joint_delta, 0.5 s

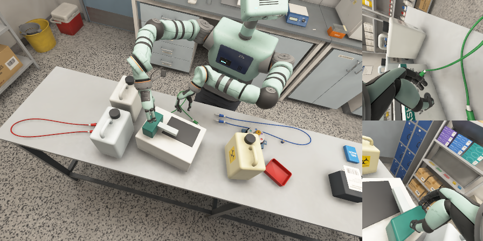R joints 106 54 -81 60 136 -70 18, 660 -157 232, -8 19 -98, 85 52 3, 36, tips 13 15 105, 20 63 105, 5 63 105. L joints 104 23 -80 99 84 -92 63, 475 -94 98, 34 37 -86, -55 82 14, 28, tips 13 -19 104, 20 -60 105, 5 -60 105. Torso joints 234. Base. Camera 991 81 853, -50 -18 -85, -48 87 11

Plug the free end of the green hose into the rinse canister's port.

R500500500500500500500501t500500500i500500500m500501500 L508546483556544449743500t500500500i500499501m500500500
